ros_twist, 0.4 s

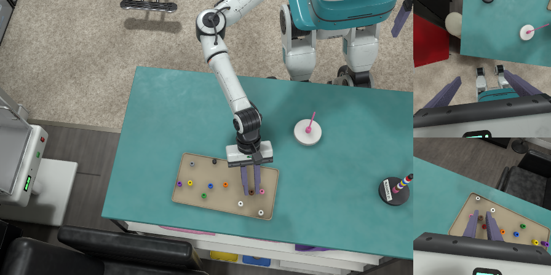R 643 -448 855, 50 -2 -87, -3 -100 0, 22. L 325 77 1109, 0 0 -100, 0 -100 0, 128. Base. Camera 1017 -551 2194, -39 -1 -92, 14 99 -6

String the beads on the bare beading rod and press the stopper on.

right_twist: {linear: {x: 0.000, y: 0.003, z: -0.069}, angular: {x: 0.00, y: 0.00, z: 0.00}}
right_gripper: {position: 0.022}
left_twist: {linear: {x: 0.000, y: 0.000, z: 0.000}, angular: {x: 0.00, y: 0.00, z: 0.00}}
left_gripper: {position: 0.128}
cmd_vel: {linear: {x: 0.000, y: 0.000}, angular: {z: 0.000}}
